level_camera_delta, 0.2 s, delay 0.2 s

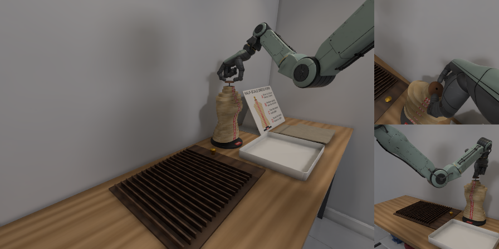R 218 77 916, -12 98 -17, -81 0 59, 23, tips 22 27 129, 22 85 130, 8 53 78, -13 50 69. Camera 416, -1 31 95, 100 2 0

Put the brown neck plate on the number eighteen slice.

R500502499500500500485t500503499i500496499m500500500r500500501
